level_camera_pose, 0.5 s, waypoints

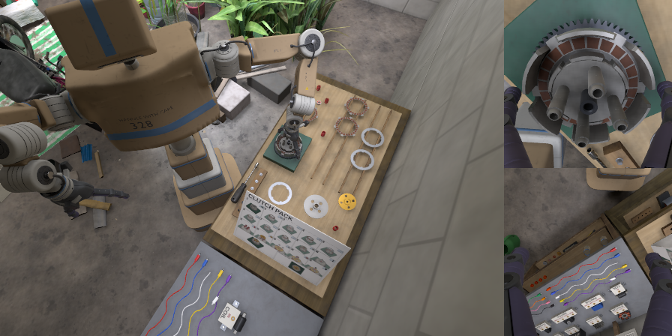R -472 686 179, 0 100 0, 93 0 36, 126, tips 0 -74 146, 0 74 147. L 135 1053 565, 0 100 0, 49 0 -87, 126, tips 0 83 141, 0 -82 142. Base. Camera 1961, -4 92 39, 100 4 0
R382672295500600500593500536126t500500500i500500500 L534763391500600500549500413126t500500500i500500500 B500500500

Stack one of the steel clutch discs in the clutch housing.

L534760391t500488505i500511504
